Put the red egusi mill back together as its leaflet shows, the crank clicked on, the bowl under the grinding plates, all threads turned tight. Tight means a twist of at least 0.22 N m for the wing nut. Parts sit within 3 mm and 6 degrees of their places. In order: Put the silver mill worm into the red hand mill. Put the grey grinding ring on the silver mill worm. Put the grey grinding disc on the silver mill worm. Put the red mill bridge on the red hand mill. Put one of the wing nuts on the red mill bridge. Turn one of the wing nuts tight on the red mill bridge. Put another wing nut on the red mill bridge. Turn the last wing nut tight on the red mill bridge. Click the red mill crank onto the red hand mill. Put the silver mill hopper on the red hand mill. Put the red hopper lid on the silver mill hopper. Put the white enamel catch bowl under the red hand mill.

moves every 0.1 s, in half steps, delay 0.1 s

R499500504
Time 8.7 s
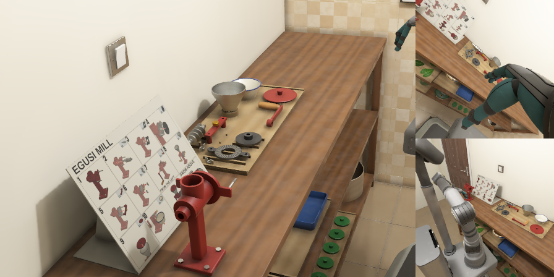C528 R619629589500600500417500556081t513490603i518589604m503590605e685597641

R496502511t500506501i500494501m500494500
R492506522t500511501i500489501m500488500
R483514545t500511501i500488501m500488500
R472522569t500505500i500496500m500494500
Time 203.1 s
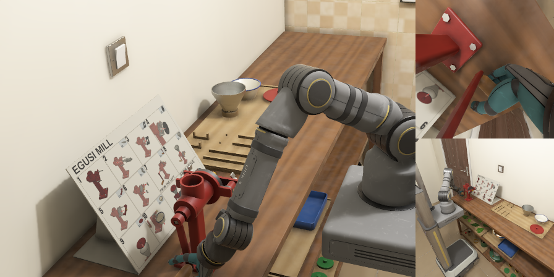C528 R465713495413528540525596488033t513517604i518562605m504562605e538614507

Rm500508500
hold
hold
hold
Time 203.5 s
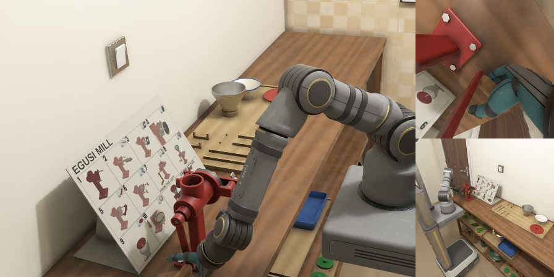C528 R465713495413528540525596488049t513508604i518570605m504570605e538614507

hold
R504498500
R512496496
R530490490
R548484482
R568472472498500495500
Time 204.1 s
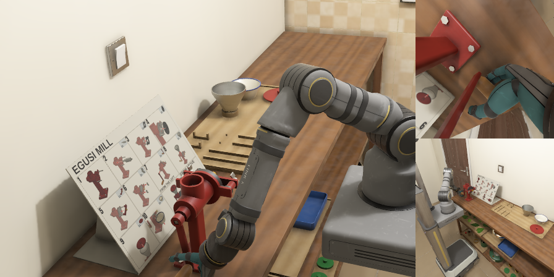C528 R467712494413528540525596488050t513508604i518571605m504570605e539613507

R583462467495500490500
R586446470491500478500
R581434477487500467500
R559420492482500457500
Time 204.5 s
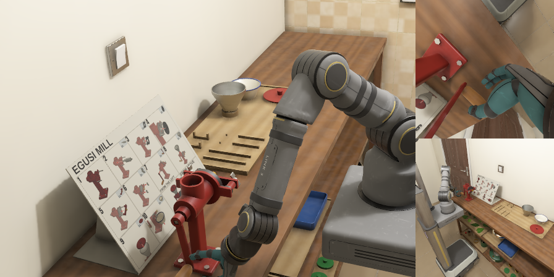C528 R480706488414534539530594486050t513508604i518571605m504570605e545605507

R534412506479502449500
R506406519474502443500
R483406528472500443500
R463406537471500442500
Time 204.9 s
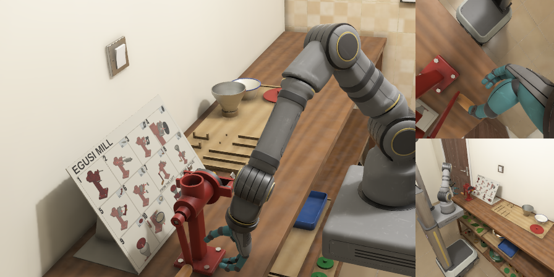C528 R488693488428560534555580475050t513508604i518571605m504570605e552597519

R445410543472498445500
R433420547476500450500
R430434549479500458500
R442452540486500469500
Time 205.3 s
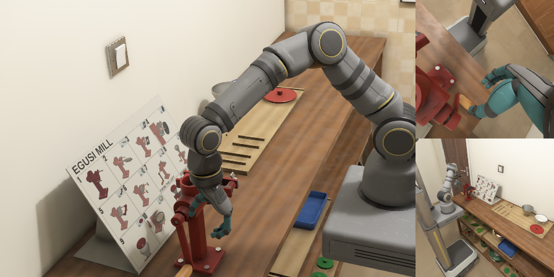C528 R481678494452585522577553465050t513508604i518571605m504570605e546601529

R458470531491500479500
R476484519495500490500
hold
hold
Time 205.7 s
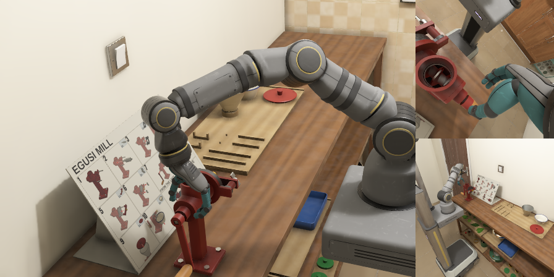C528 R473671499466593516584537462050t513508604i518571605m504570605e537611530

hold
R496506505t500504500i500496500m500497500
R491516507t500506500i500494500m500495500
R486528510498500499500
R484536509t500501500i500499500m500498500
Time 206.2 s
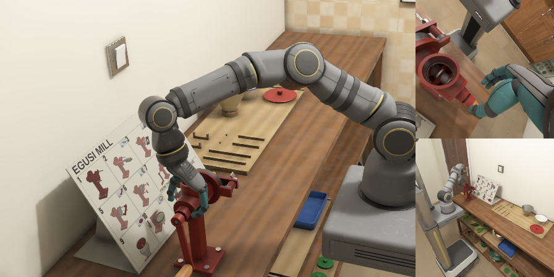C528 R472673500466593516584537462043t513512604i518567605m504567605e536613530

R483538511498502499500t500507500i500496500m500498500
R486536510t500501500i500498500m500498500
R489528507t500506500i500496500m500497500
R494518504t501515498i500490499m500494499
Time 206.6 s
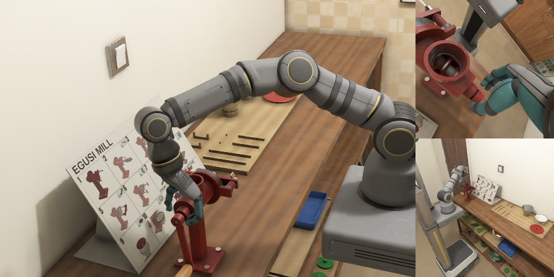C528 R469680501467593515584537461036t513516604i518563605m504565605e533617530

Rt500499500i500501500m500499500
hold
R501500503t499491501
hold
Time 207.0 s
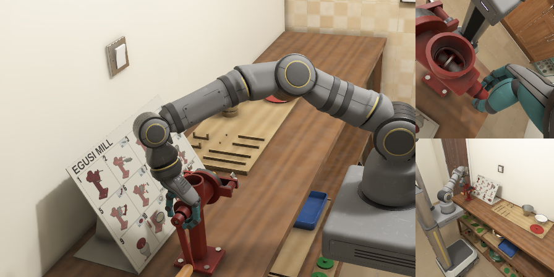C528 R469682501467593515584537461033t513518604i518563605m504563605e533617530

Rt500498500
Rt500503500i500498500m500497500
Rt500506500i500496500m500495500
Rt500505500
Rt500504500i500496500m500495500
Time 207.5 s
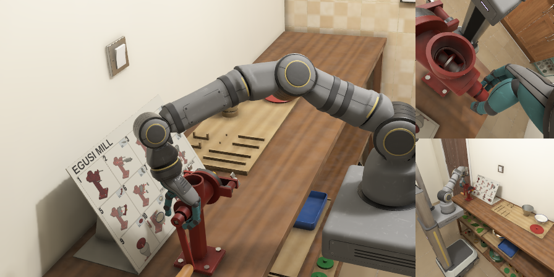C528 R469682502467593515584537461030t513518604i518561605m504560605e533617530

Rt500504500i500496500m499500500
hold
Rt500504500i500496500m500501500
Rt500504500i500501500
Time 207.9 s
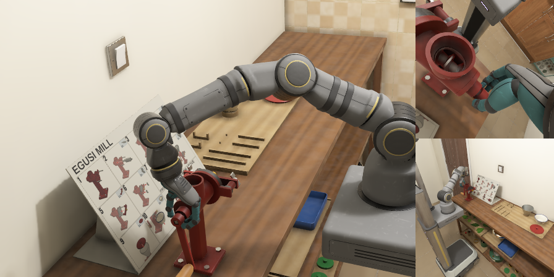C528 R469682501467593515584537461024t513522604i518558605m503559605e533617530

Rt500501500i499500500m500499500
Rt501510497i500493498m500496498
Rt502520493i500485496m500492497
Rt503526489i500481494m501490496
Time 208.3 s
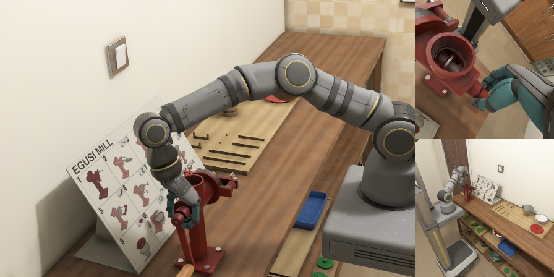C528 R469682502467593515584537461022t513524604i518558605m503559605e533617530

hold
Rm500490497
Rt503524490i498487495m500489496
Rt502517494i498491497m500491497
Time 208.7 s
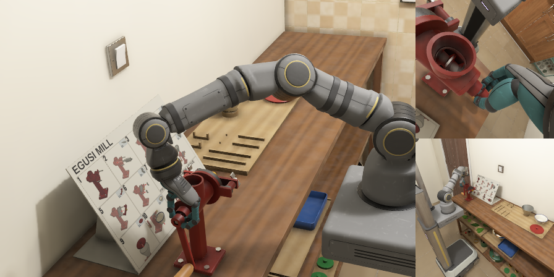C528 R469682502467593515584537461017t513527603i519553604m503559605e533617530

hold
R503498503t503520492i499489496m501490497
R504498508t503523491i499487496m501489497
R507498511t503524490i499486495m501488496
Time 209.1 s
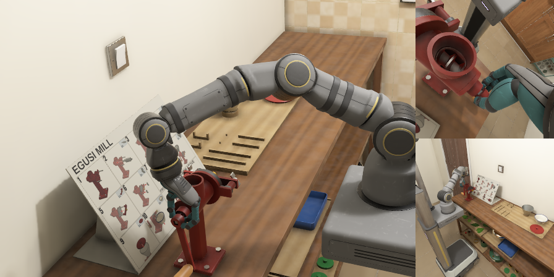C528 R469682502467593515584537461017t512526604i518554604m503559605e533617530

R507498515
R508498518
R510498519
R511498521
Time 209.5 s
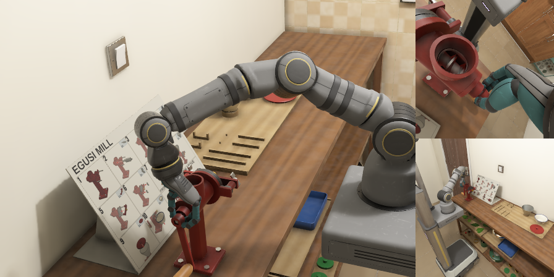C528 R469682503466593515584537461017t511526603i517553605m503558605e534616531

R509498521
R501498503500500500500
Rm501490497
hold
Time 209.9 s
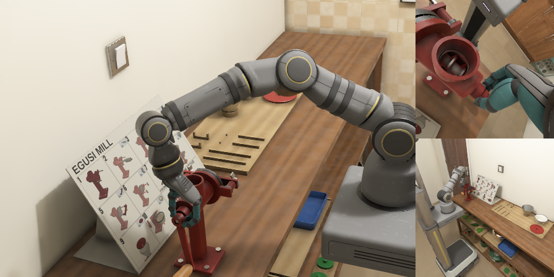C528 R469682503466593515584537460017t511526604i517553605m503558605e534616531

hold
hold
hold
hold
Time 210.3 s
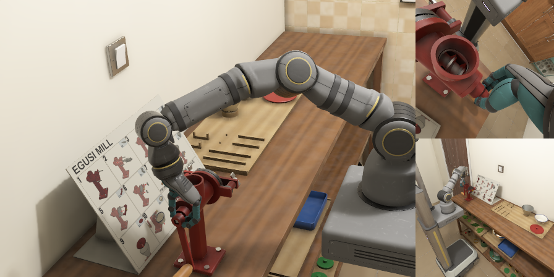C528 R469682503466593515584537460017t511526604i517553605m503558606e534616531

hold
hold
R500498504503500499500t503520493i500489496m500491497
R499498504t501508498i500496499m500497499
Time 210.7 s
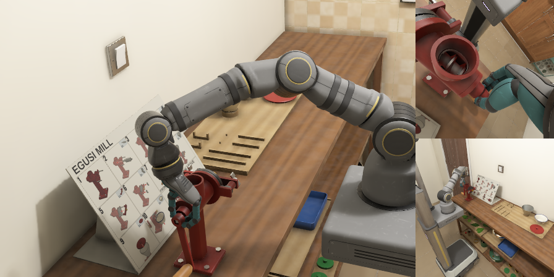C528 R469682503466593515584537460017t511526604i517554605m503559606e534616531

Rt500499500i500501500m500501500
Rt500499500i500501500
R500498500t500498500i500502500m500501500
R499498497t500498500i500502500m500502500
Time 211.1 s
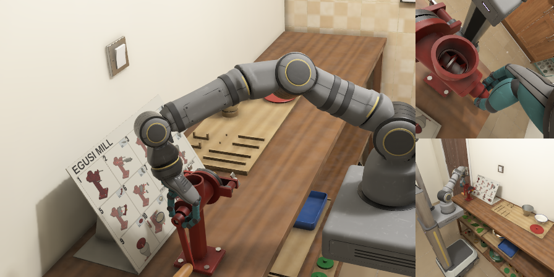C528 R469682503467593516584537461021t511525604i517555605m503561606e533617530

R498498493503500499500t500494500i500506500m500504500
R496500492t501493500i500507500m501504499
R498500493i500508500m501502499
Rt502497501i501506501m500499500
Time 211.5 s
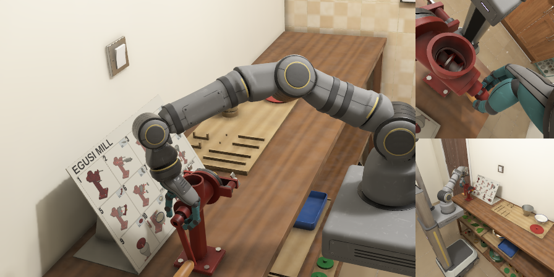C528 R468682501467593517584537461032t511518604i517562605m504564605e533618529

Ri501501501m500497500
Ri500498500
Ri500497500
hold
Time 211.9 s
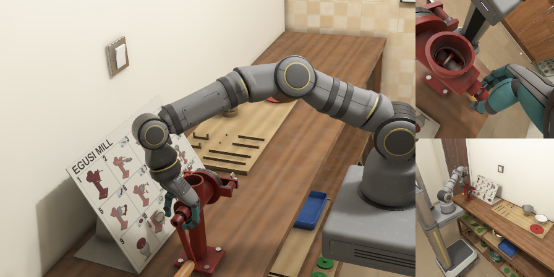C528 R468682501467593517584537461032t513517605i518562605m503562605e533618529

R500498500501502498500
R500498500502504494500
R499500497506508489500
R498500495508512486500
R496500494508514484500
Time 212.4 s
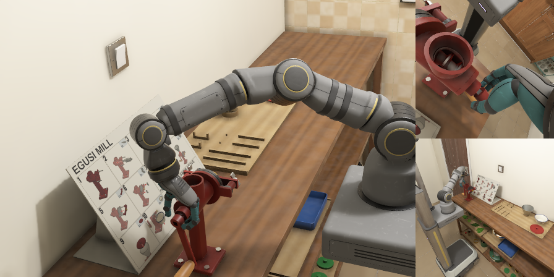C528 R468682501470594519585535460032t513517605i518562605m504562605e532620527

R495500496508516484500
R497500497508512486500
R499500497506510489500
hold
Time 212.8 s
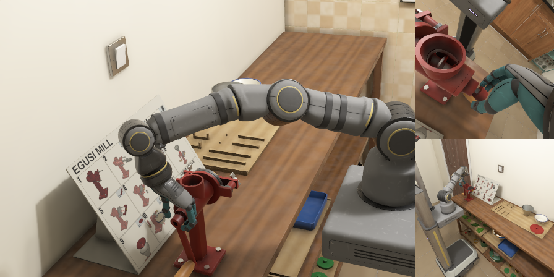C528 R468682500481595526584529454032t513517605i518562605m504562605e528629521

hold
hold
hold
Rt500506500i500494500m500495500
R499500502
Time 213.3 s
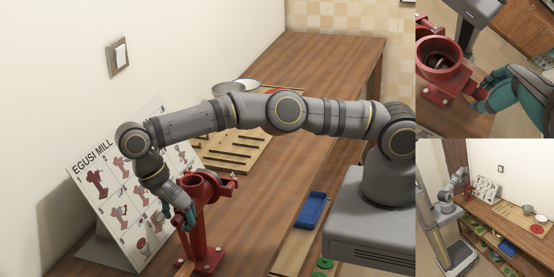C528 R468682500484595528584528453032t513517605i518562605m504562605e527632519

Ri500494500m500495500
Rt500505500i500499500m500499500
Rt500505498i500495498m500498499
Rt501516495i499488496m500495498
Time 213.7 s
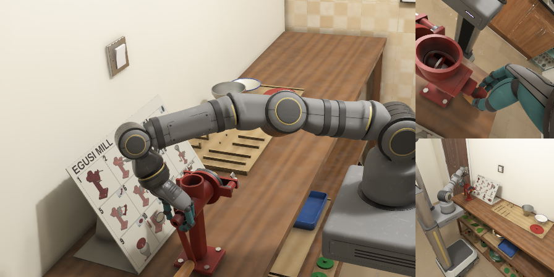C528 R468682500484595528584528453022t513523604i518557605m503558605e527632518

Rt502525490i499481494m500491497
Rt503527489i499481493m500490496
R501498503i499480493
Rm501491497
Rm501494498
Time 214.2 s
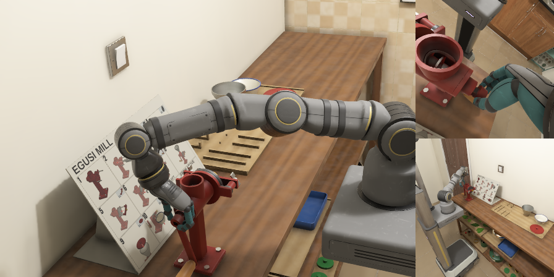C528 R468682500484595528584528453017t512525604i517557605m503553603e527632518

Rm501496499
R501498503496496505500
R505498504492488514500
R507498505487480523500
R508498507486478527500
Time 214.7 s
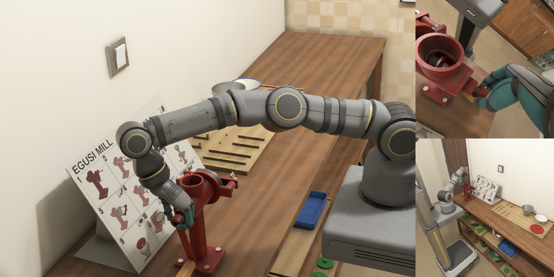C528 R468682500479595524584531455017t512525604i517557605m503553604e529625524

R508498507488482521500
R507498511
R507498511
R505498515
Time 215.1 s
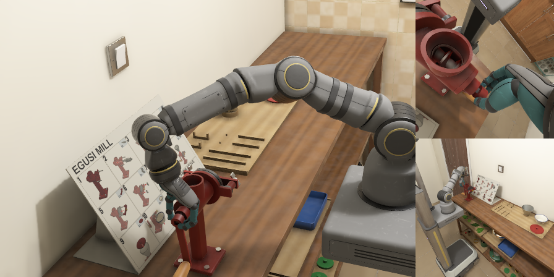C528 R468682501466593516584538461017t511525604i517557605m503553604e533617529

R507498515
R507498515
R508498518500500500500
R509498521
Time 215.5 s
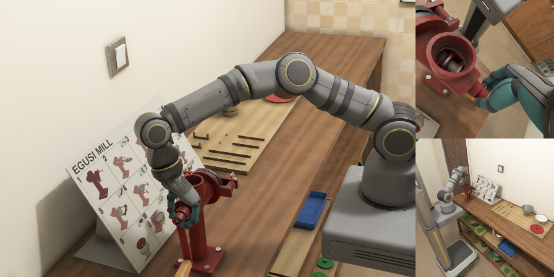C528 R469682502466593515584538461017t510525604i517557605m503554604e534616530

R511498523
R512498526
R503498503500500500500
R501498503503500499500
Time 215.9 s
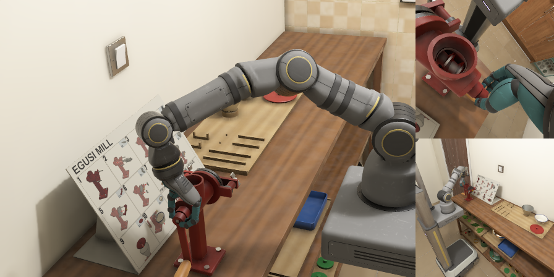C528 R469682502465593514584538461017t509525604i517557605m502554604e535615531

hold
hold
hold
hold
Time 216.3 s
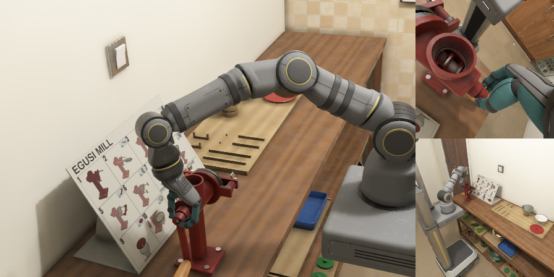C528 R469682502465593515584538461017t510525604i517557605m503554604e534616530

R504498508500502500500
R504498508497506501500
R504498508493512502500
R504498508492516504500
R504498508490516505500
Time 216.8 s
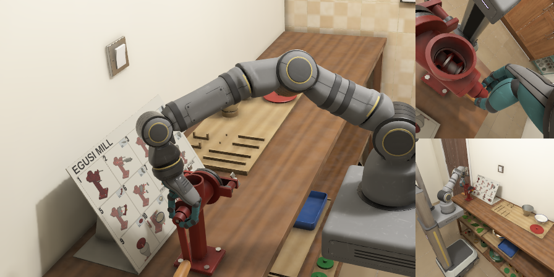C528 R469682502465593514582538456017t510525604i517557605m503554604e535615532

R504498508490516505500
R504498508492514504500
R504498508495510502500t506525490m501494498
hold
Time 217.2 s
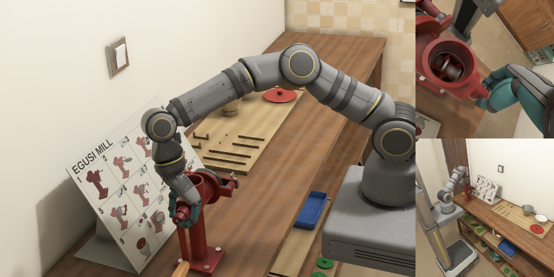C528 R469682502464592513576537447017t509526604i517557605m503554604e537613534

R504498508
R503498510
hold
R505498510
hold
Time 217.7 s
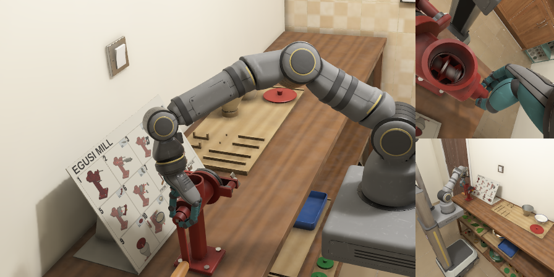C528 R469682502463592512575537446017t508526603i517557605m503554604e537612535

R504498512t508525490i500481493m501493497
hold
hold
R506498513
hold
Rt509525490
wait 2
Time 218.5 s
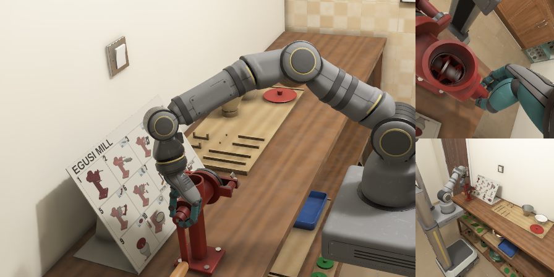C528 R469682502463592512575537446017t509526604i518557605m502554604e537612535

R505500510
R504500508
R500498504
R499498502
R498498499
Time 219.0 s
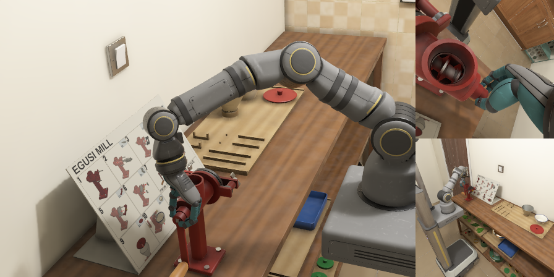C528 R469682502463592512575537446017t510526604i519557605m503554604e537612535

R498500495
R498500495
R498500495t508525489i498480493m500498499
hold
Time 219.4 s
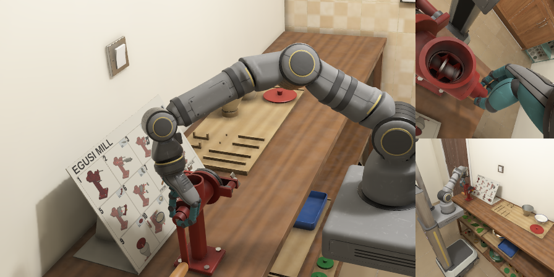C528 R469682502464592513575537446016t512526604i519557605m503550603e536613534

R500498496
hold
hold
R501500498
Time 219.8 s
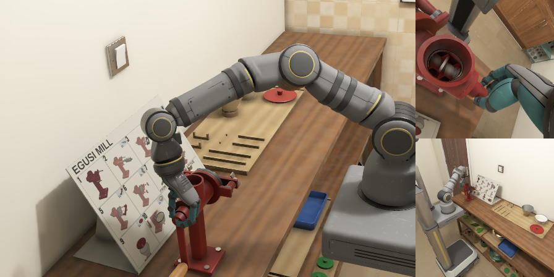C528 R468682501464592513576537446015t512526604i519557605m503551603e536614534

hold
R500500496
R498500495
R498500493
R498500493
R498500493
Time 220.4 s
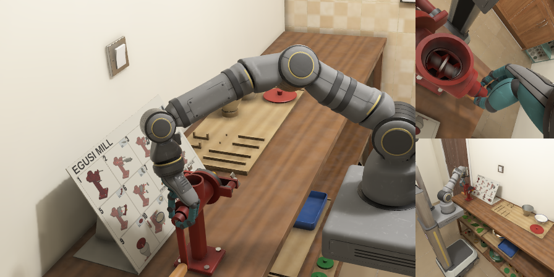C528 R468682501464592513576537446015t512526604i519557605m503550603e536614533

Rt505525489i497479492m501500500
Rm501498499
hold
hold
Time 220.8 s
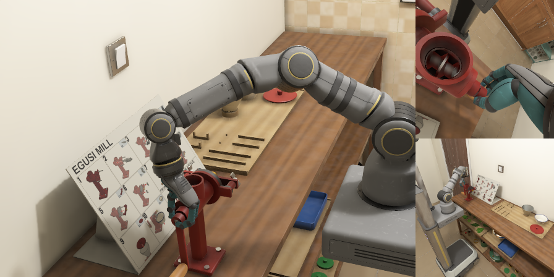C528 R468682501464592513576537446015t513526604i518557605m504550603e535614533

hold
R500500500500500500500
hold
Rt504525490i500480493m500499500
hold
R500500500500500500500
hold
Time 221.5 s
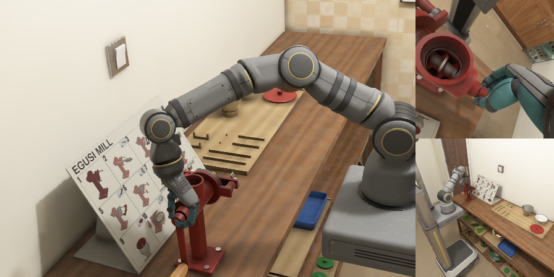C528 R468682501464592513576538447015t512526604i518557605m504550603e535614533

Rt503524490
hold
Rt502518494i499485496
Rt501505499i500496499m500499500
Rt500499500i500501500m500501500
Rt500499500i500501500m500502500
Rt500499500i500502500m500503500
Rt500498500i500502500m500503501
R501498503t500493500i500506500m500507501
Rt501488500i500508500m500511502
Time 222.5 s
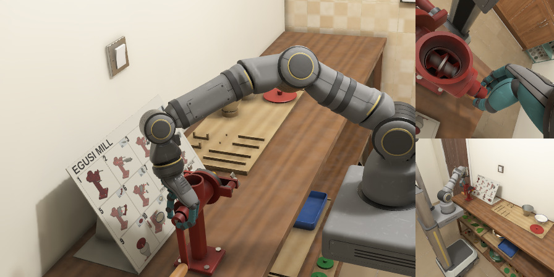C528 R468682501464592513576537447022t512522604i518560606m504553603e535614533

Rt501491500i500505500m500511502
hold
Rt500499500i500499500m500504501
Rm500502500
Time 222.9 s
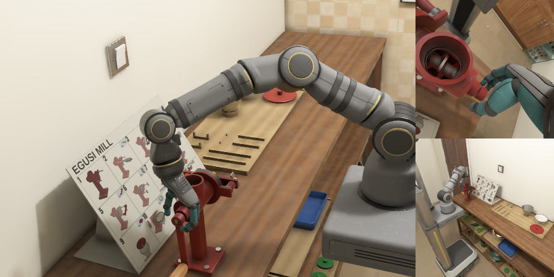C528 R468682501464592513576537447039t513513604i518566606m504563605e535614533

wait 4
R502498501
R503492497
R505482491498502499500
R512464492
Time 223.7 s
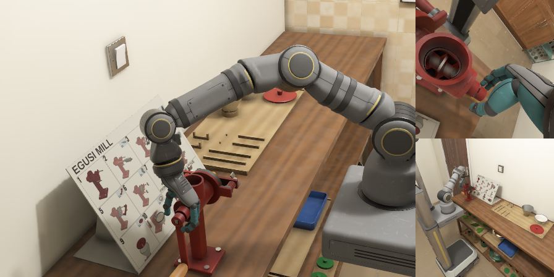C528 R468681500464592513576537446040t513513604i518566606m504565605e536614533

R517448496496506500500
R520438503493514502500
R517438513490524505500
R509448522485536507500
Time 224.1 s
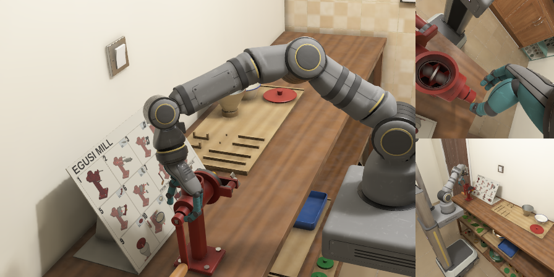C528 R471673499464592513572536441040t513513604i518565606m504565605e539610534

R501460532480548507500
R493470540478556509500
R488474543476558508500
R488476544477558511500
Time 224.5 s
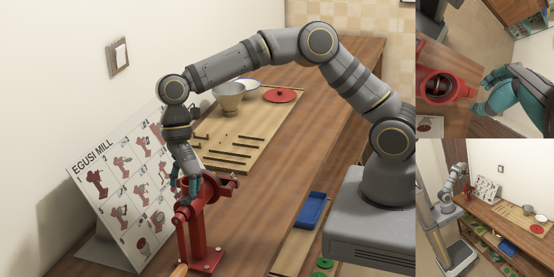C528 R471665506463592513546530417040t513513604i518565606m504565605e548602540

R488478544475558510500
R489476551477560511500
R488476560475560510500
R486474572477560511500
